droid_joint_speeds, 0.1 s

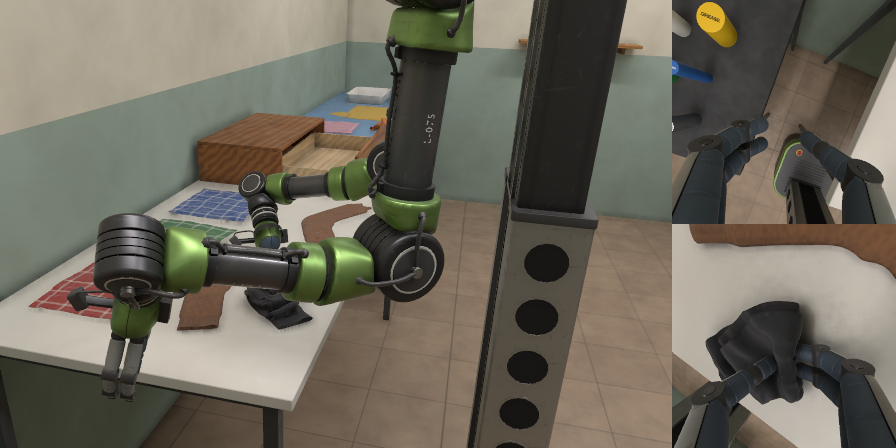R joints 6 6 71 48 -114 57, 409 -144 25, -17 29 -94, 49 -80 -34, 15, tips 0 -15 141, 12 17 144, -12 17 144. L joints 36 -4 109 43 -106 77, 433 373 150, 20 6 -98, 26 -97 0, 34, tips 0 26 145, 12 -25 147, -12 -25 147. Torso joints 751. Base. Camera 21 938 642, 20 -91 -37, -97 -23 3

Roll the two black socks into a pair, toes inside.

[0.02, 0.04, -0.10, 0.07, -0.03, -0.02, 1.00, 0.000, 0.001, 0.011, 0.000, -0.009, 0.006, 0.000, -0.009, 0.006, 0.00, 0.00, 0.00, 0.00, 0.00, 0.00, 0.73, 0.000, 0.000, 0.000, 0.000, 0.000, 0.000, 0.000, 0.000, 0.000, 0.000, 0.000, 0.000, 0.00]
